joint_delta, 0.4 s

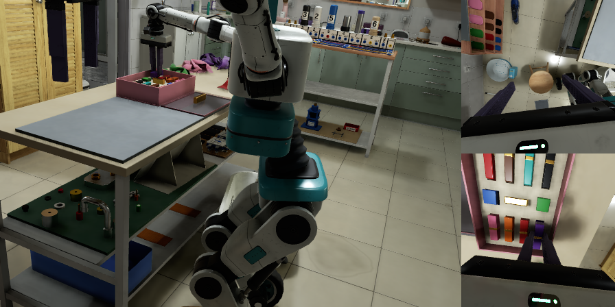R joints 92 57 -82 42 -103 98 -87, 510 -615 89, -3 -10 -99, 94 -33 0, 21. L joints -13 132 22 74 129 -103 2, 406 472 324, 0 0 -100, 0 -100 0, 128. Torso joints 255. Base. Camera 76 1239 508, 3 -92 -38, -99 -8 10

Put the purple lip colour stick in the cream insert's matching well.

R482503501505505484504496 B500500500
